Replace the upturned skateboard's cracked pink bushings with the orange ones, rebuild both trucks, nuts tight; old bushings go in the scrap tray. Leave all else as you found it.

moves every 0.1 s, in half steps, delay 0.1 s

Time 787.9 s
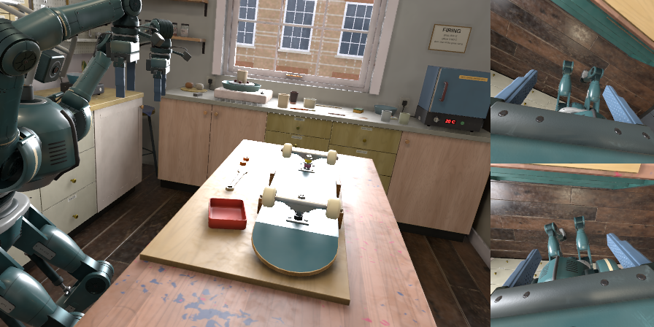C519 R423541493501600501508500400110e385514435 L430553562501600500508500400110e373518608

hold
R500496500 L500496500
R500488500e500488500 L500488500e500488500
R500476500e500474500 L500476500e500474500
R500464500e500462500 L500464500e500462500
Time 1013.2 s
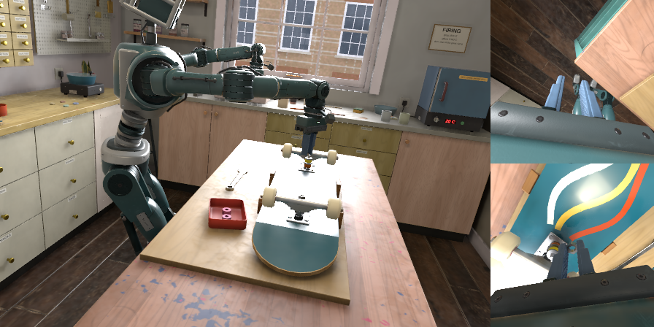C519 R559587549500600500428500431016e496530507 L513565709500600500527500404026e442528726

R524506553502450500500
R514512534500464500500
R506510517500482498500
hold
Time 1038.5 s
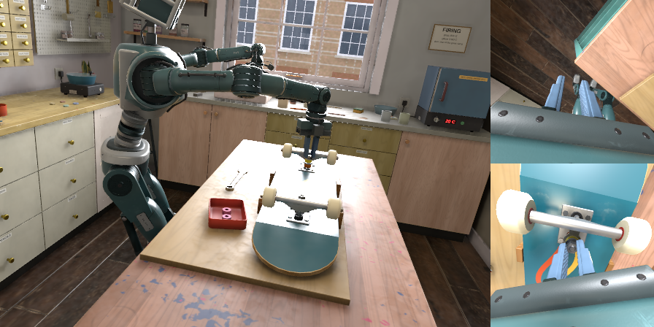C519 R563593559501600500598499521016e501528518 L513565709500600500527500404026e442528726

R500500500500586502500
R500500500500544502500
hold
hold
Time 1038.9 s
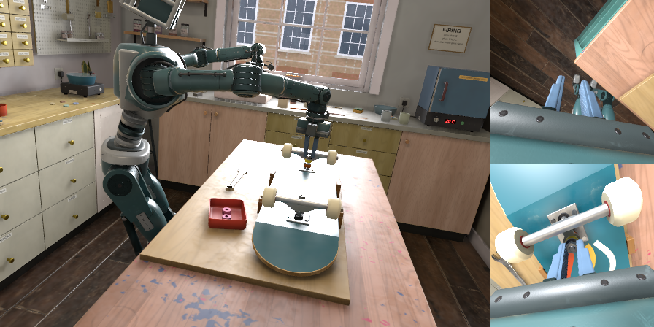C519 R563593559501600500593500463016e501528518 L513565709500600500527500404026e442528726

R500500500500500502510
R500500500500500502507
hold
hold
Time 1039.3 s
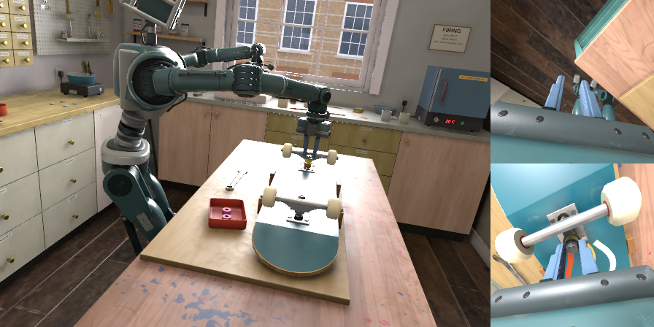C519 R563592559500600500593500463023e501528519 L513565709500600500527500404026e442528726

R500500500500492500500
R500500500500456500500
R500500500500416500500
R500502500500394500500
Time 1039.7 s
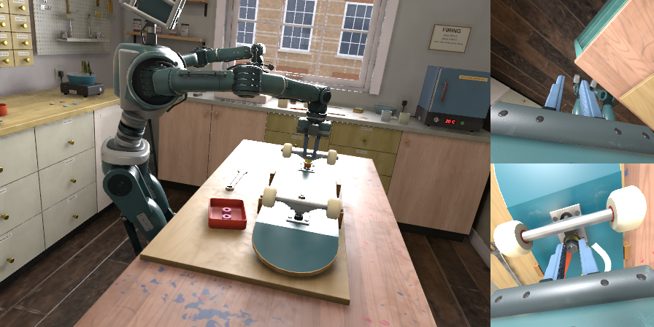C519 R563592559500600500599500483023e501528519 L513565709500600500527500404026e442528726

R500500500500390500500e500502500
R500500500502390500500
R500500500502390500500
R500500498500390500500
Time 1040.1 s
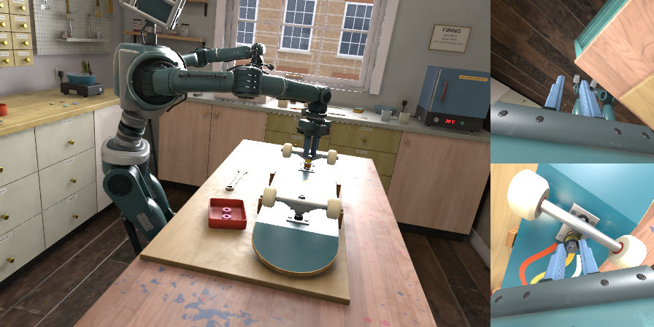C519 R563593560500600500581500559023e501529519 L513565709500600500527500404026e442528726

R500500500500388498500
R500500500502388498500
R500500500502390500500e500498500
R500500500500390500500
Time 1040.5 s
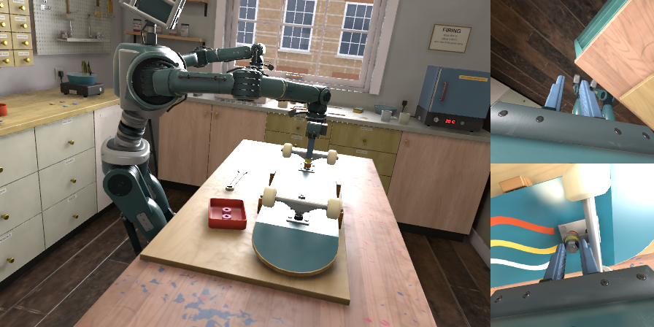C519 R563593559500600500513500599023e501530518 L513565709500600500527500404026e442528726

R500500502500390500500
R500500500502390500500
R500500498502390500500
R500500498500390500500
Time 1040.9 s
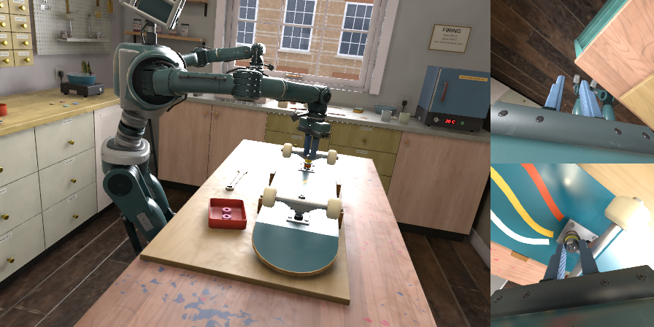C519 R563593559500600500438500578023e502531518 L513565710500600500527500404026e442528726

R500500500500390500500
R500500502502390500500
R500500500502390500500
R500500498502390498500
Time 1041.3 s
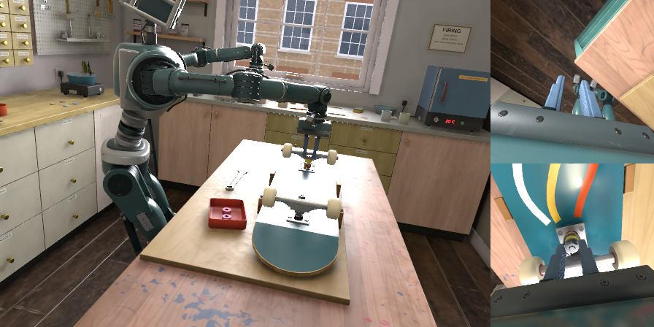C519 R563592560500600500400500509023e502532518 L513565710500600500527500404026e442528726

R500500500500390498500e498496498
R500500502500390500500
R500500502500390500500
R500500500502390500500
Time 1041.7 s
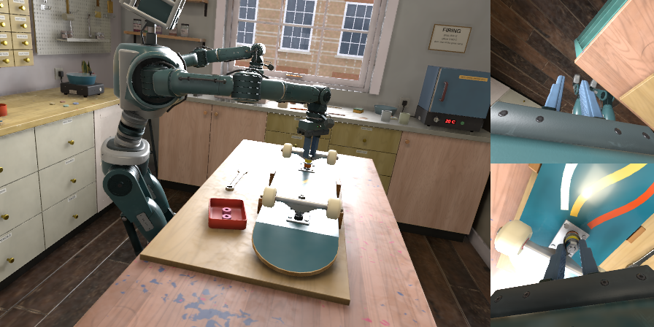C519 R563592560500600500424500435023e501532518 L513565710500600500527500404026e442528726

R498500498502388500500
R500500500500388500500
R500500500500398500500
R500500500500436500500
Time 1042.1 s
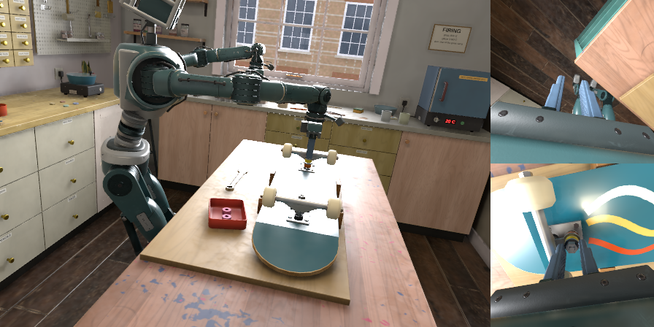C519 R563593559500600500495500400023e501533517 L513565709500600500527500404026e442528726

R500500500500474500500
hold
hold
hold
hold
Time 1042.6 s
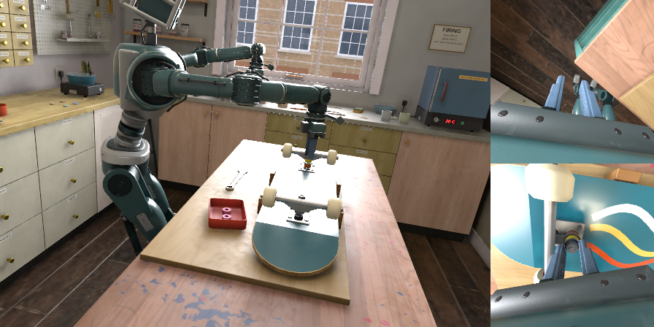C519 R563593559500600500515500401023e501534517 L513565709500600500527500404026e442528726

R500500500500502500477
hold
hold
hold
R500500500500522500500
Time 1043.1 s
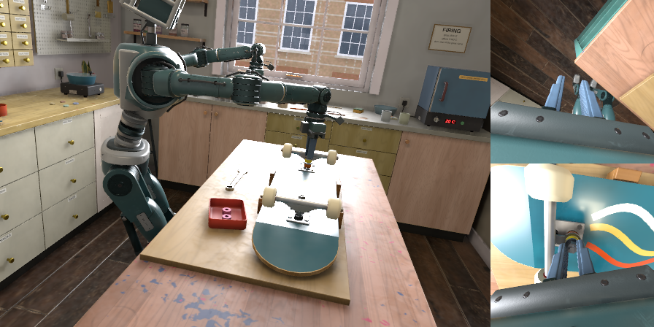C519 R563593559500600500514500401016e501534517 L513565709500600500527500404026e442528726

R500500500500564500500e500494500
R500500500500596500500
R500500500498608500500
R500500500498608500500
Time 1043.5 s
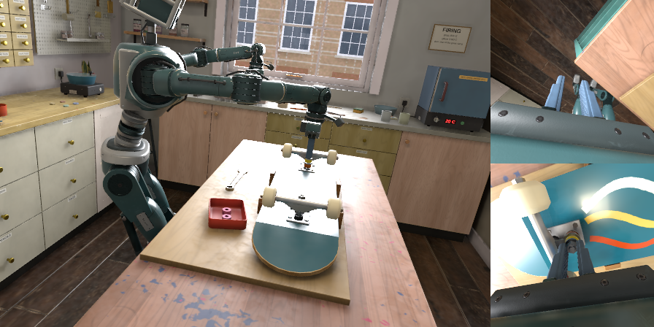C519 R563593559500600500474500403016e501533517 L513565709501600500527500404026e442528726

R500500500498608500500
R500500500498608502500
R500500500498608502500e500490504
R500500500498608502500
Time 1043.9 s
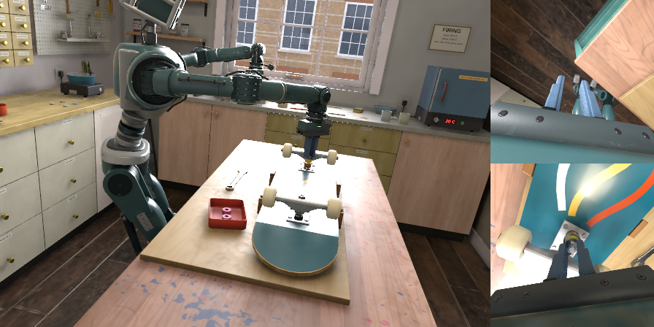C519 R563593559500600501409500459016e501533517 L513565709500600500527500404026e442528726

R500500500498610502500
R500500500498610502500
R500500500498608502500
R500500500500608502500
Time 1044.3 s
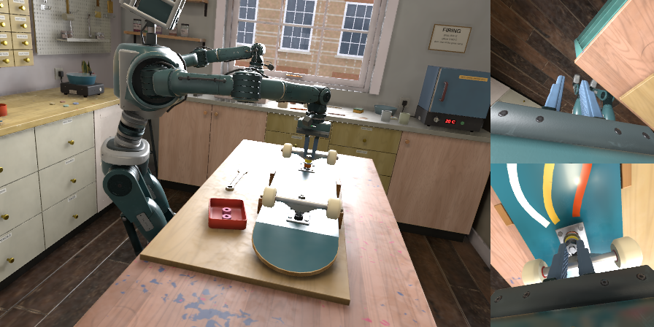C519 R563593559500600500407500537016e501532518 L513565709500600500527500404026e442528726

R500500500500608502500
R500500500500608502500
R500500500498608502500e500490504
R500500500498608502500
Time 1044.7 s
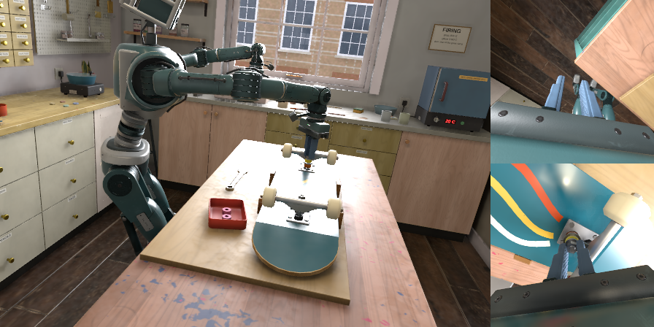C519 R563593559500600500451500587016e501531518 L513565709500600500527500404026e442528726

R500500500498610502500
R500500500500610500500
R500500500498608500500
R500500500498608502500
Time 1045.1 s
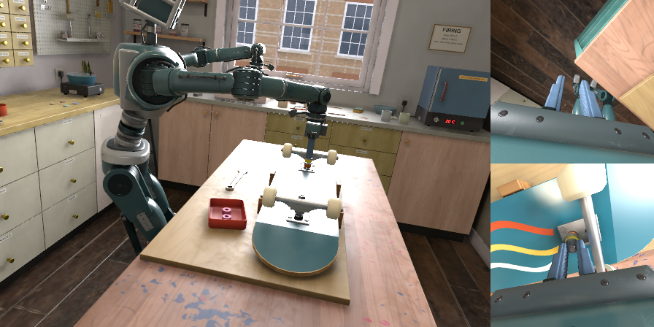C519 R563593559500600500538500593016e501530518 L513565709500600500527500404026e442528726

R500500500498608502500
R500500500498608502500e500492504
R500500500498608502500
R500500500498608502500
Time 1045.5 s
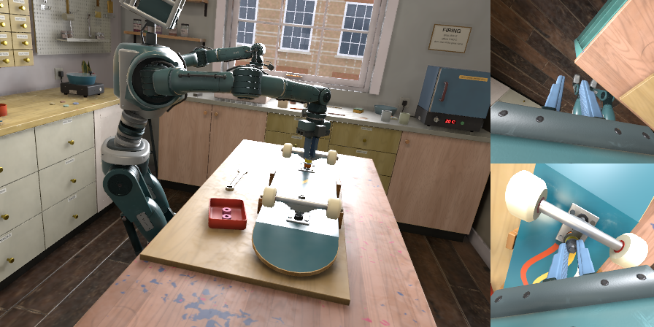C519 R563593559500600500592500539016e501529518 L513565709500600500527500404026e442528726

R500500500498608502500
R500500500500586502500
R500500500500546500500
hold
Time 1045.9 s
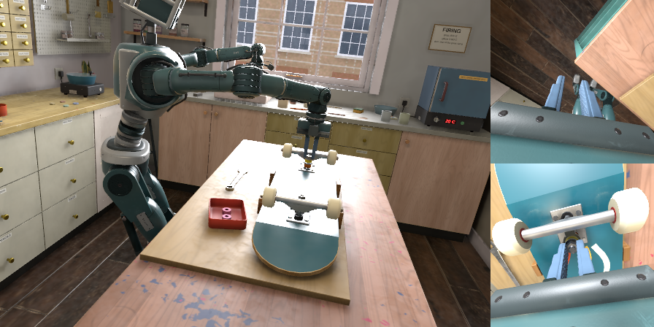C519 R563593559500600500598500478016e501528518 L513565709500600500527500404026e442528726

hold
hold
R500500500500504500510
hold
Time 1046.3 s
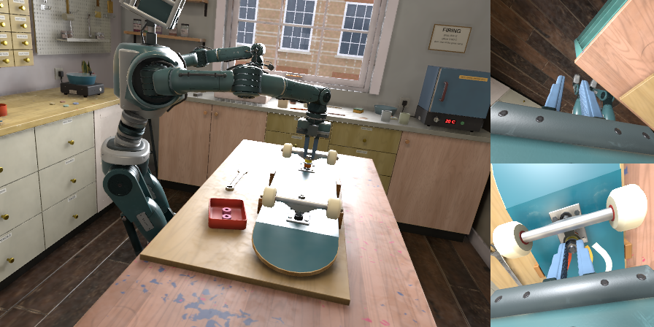C519 R563593559500600500596500473016e501528518 L513565709500600500527500404026e442528726

hold
hold
R500492500
R500476500500498500500
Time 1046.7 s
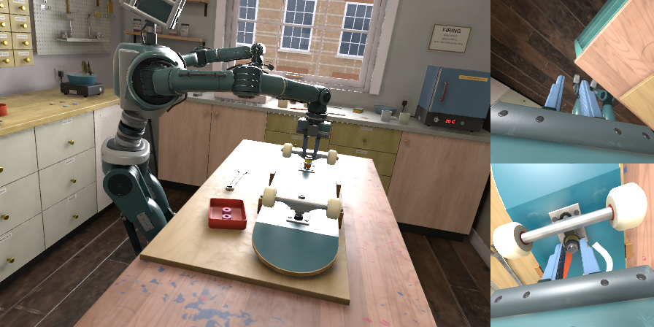C519 R563593559500600500596500472026e501528518 L513565709500600500527500404026e442528726

R496460500500484500508
R486450500500458500500e491472491
R472456499500438500500
R454470499500432500500
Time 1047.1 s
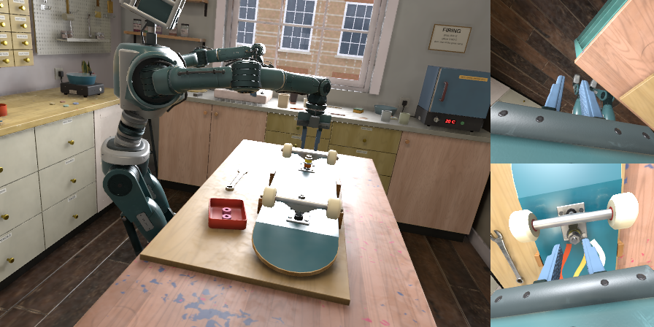C519 R561584559500600500600500492034e500525517 L513565710500600500527500404026e442528726

R444486497500432500500
R440494497500434500500
R438500497500434502500
R438500499500432502500
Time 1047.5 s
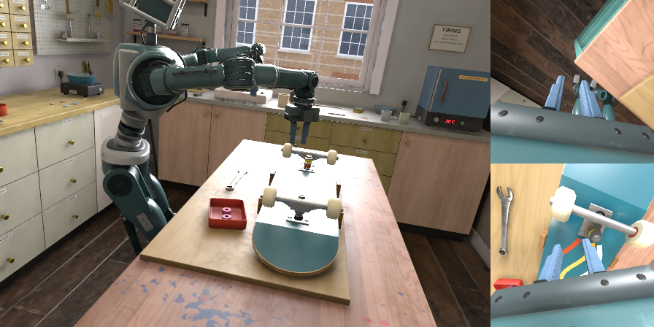C519 R549581559501600500592499540034e495523509 L513565709500600500527500404026e442528726

R438500499500432502500
R438500499500434500500
R438500499502434500500e474502467
R438500497502432502500e474500469
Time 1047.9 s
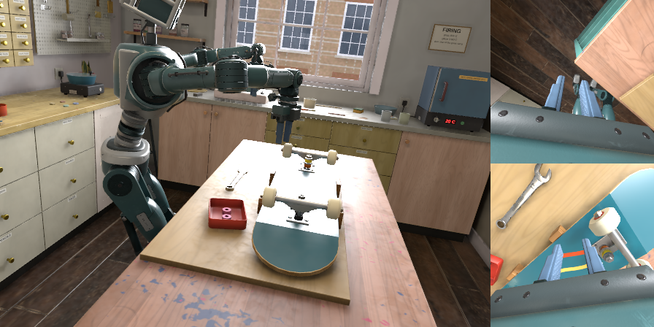C519 R536581558501600500561500579034e490524501 L513565709500600500527500404026e442528726

R438500497500432502500e475504471
R438500499500434500500e477504475
R438500499500434500500
R440500497500434502500
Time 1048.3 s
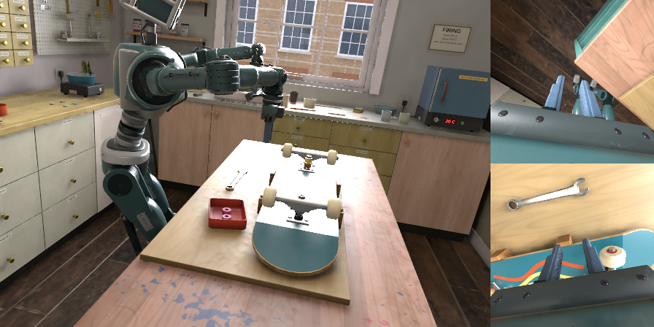C519 R524581558500600500522500598034e485524494 L513565709500600500527500404026e442528726

R440504497500432502500
R440510499500432502500
R446522500500434500500
R454536499500434500500
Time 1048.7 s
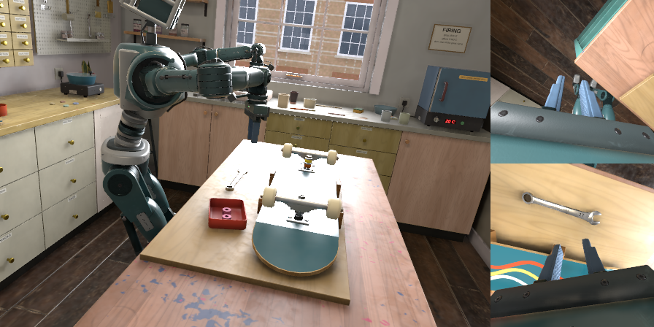C519 R510583557500600500467500594034e480526489 L513565709500600500527500404026e442528726

R466548498502432502500e488514486
R480556500502432502500
R492558501500434500500
R498560500500434500500
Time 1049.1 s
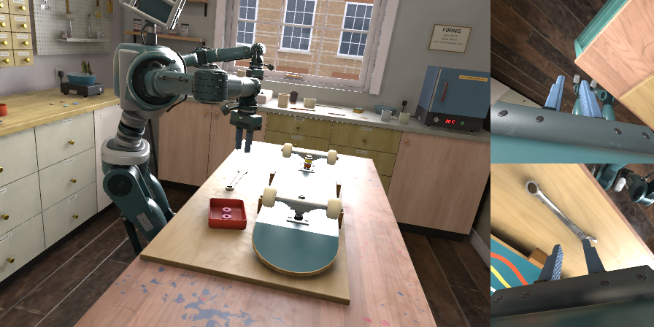C519 R504593557500600500426500567034e478529487 L513565709500600500527500404026e442528726

R500562500500434500500
R500562500500438500500
R500556500500454500500
R500546500502478500500e507506507
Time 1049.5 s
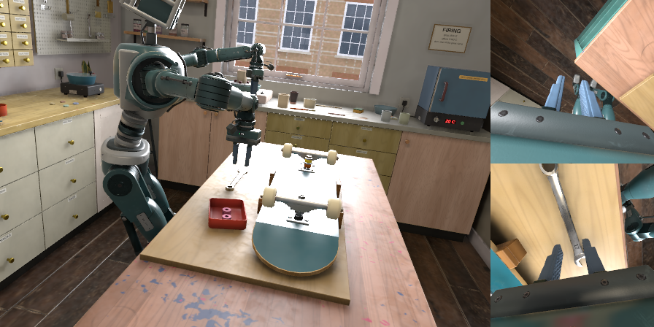C519 R503606557500600499404500527034e480534488 L513565709500600500527500404026e442528726

R500532500502494500500e504504502
R500514500
hold
hold
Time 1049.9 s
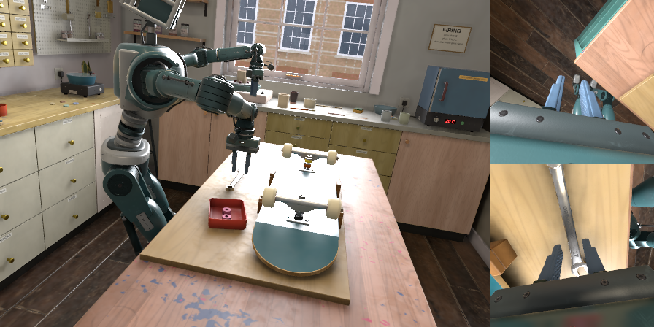C519 R503612557500600500402500521034e481536489 L513565709500600500527500404026e442528726

R498512500
R498526500498502500500
R498530500
R500522500
R500512500
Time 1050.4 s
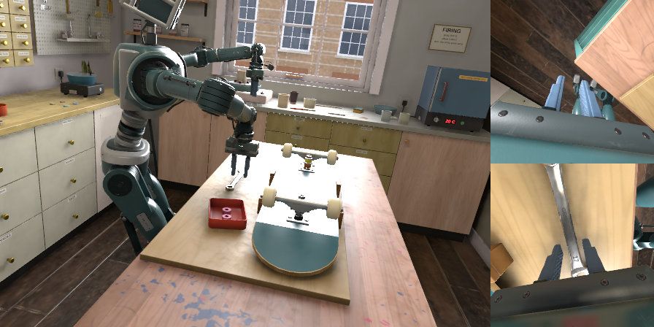C519 R503616557500600499403500522034e482537490 L513565709500600500527500404026e442528726

hold
hold
R498504500500500500466
hold
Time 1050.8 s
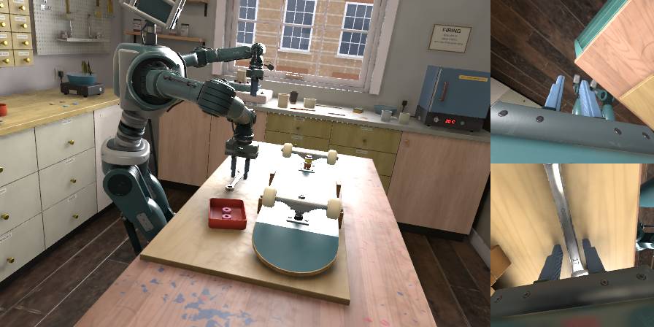C519 R503617557500600500403500523034e482537490 L513565709501600500527500404026e442528726

hold
hold
hold
hold
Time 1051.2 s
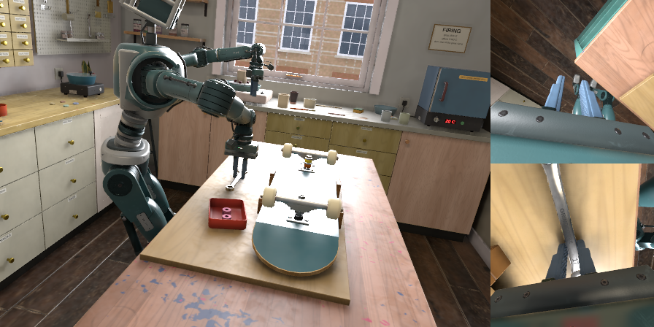C519 R503617557500600500403500523018e482538490 L513565710501600500527500404026e442528726

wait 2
R500488500
R500468500
R502438500
R502414500
R504400498500496500500
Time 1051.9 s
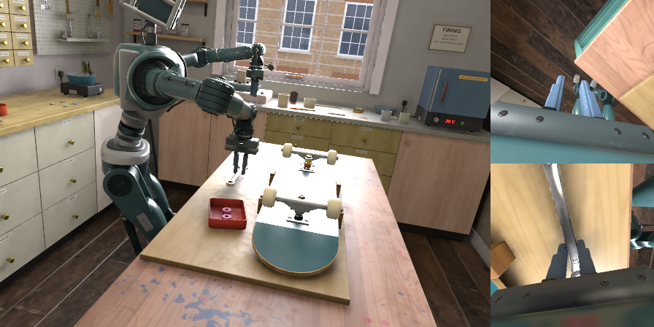C519 R503611557500600500403500523018e481536489 L513565709500600500527500404026e442528726

R510396497500490500500e487464492
R531404494500482500500e496464502
R554416490500476500500
R576440485500472502500
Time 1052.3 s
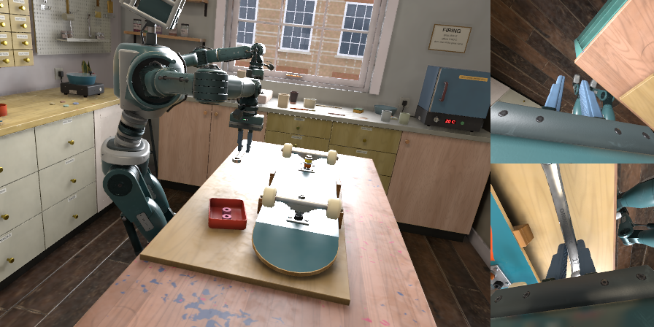C519 R506590556501600500401501516018e478529487 L513565709500600500527500404026e442528726

R593464483500472500500
R601484480500472500500
R603496480500472500500
R605500480500472498500e534490536
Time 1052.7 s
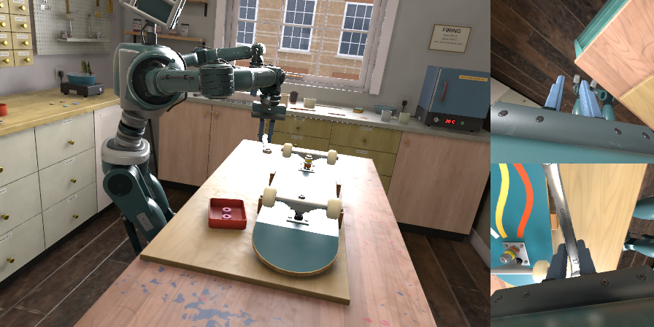C519 R522581554500600500400500498018e482526491 L513565709500600500527500404026e442528726

R605502480500470498500
R605500478498470498500
R605502478498472498500
R605500478500472498500
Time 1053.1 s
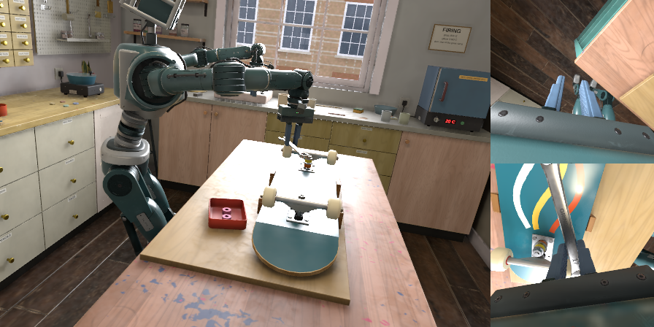C519 R547581549499600500403499474018e490525500 L513565710500600500527500404026e442528726

R603504480500472498500
R591516483500474498500
R572528486498478498500
R543536491498486498500
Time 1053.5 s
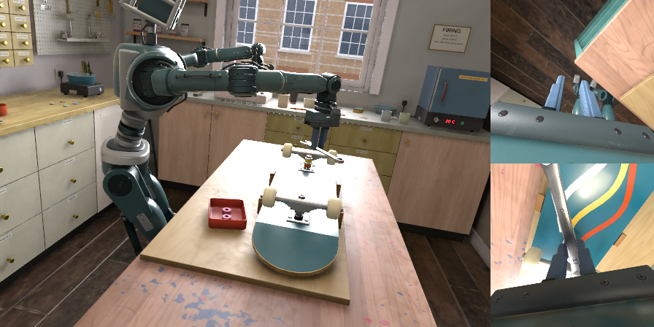C519 R568582545499600501411500455018e499528514 L513565709501600500527500404026e442528726

R519534496
R506522499
hold
R500502500
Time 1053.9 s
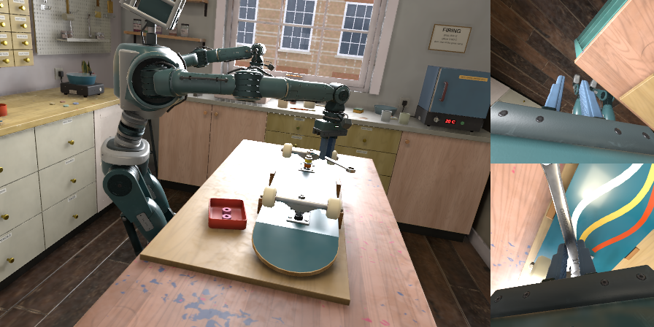C519 R574588544500600500414500450018e502531520 L513565709500600500527500404026e442528726

hold
hold
hold
R509502491
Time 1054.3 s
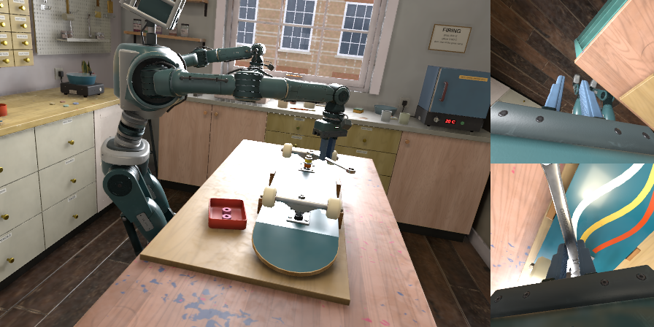C519 R574589544500600500414500450018e502531520 L513565709500600500527500404026e442528726

R516508482
R516518484
R509522491
R500516500
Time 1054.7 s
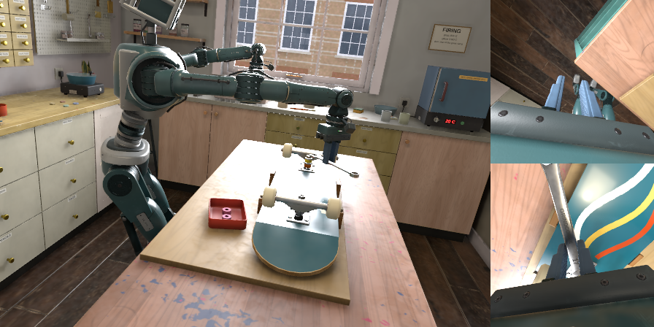C519 R576591541500600500413500450018e503533523 L513565709500600500527500404026e442528726

R493504507
R488498513
R486498514
R484498516
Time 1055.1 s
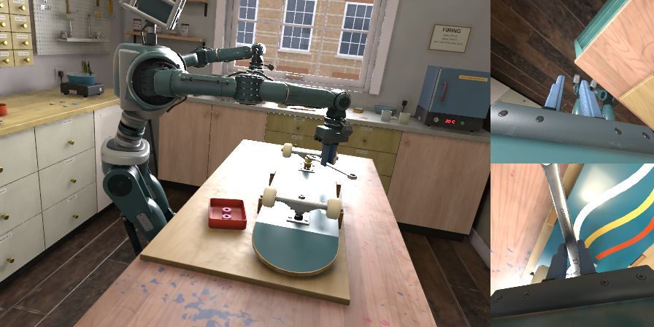C519 R575593542500600500413500450018e503534522 L513565709500600500527500404026e442528726

R484498514
hold
hold
hold
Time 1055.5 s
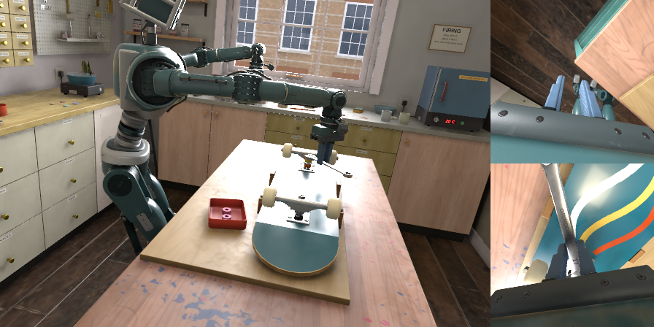C519 R572593545500600500413500450018e502533519 L513565710500600500527500404026e442528726

R490500497500514500500
R483500492498530500500
R479498489500538500500
R477498489500540502500
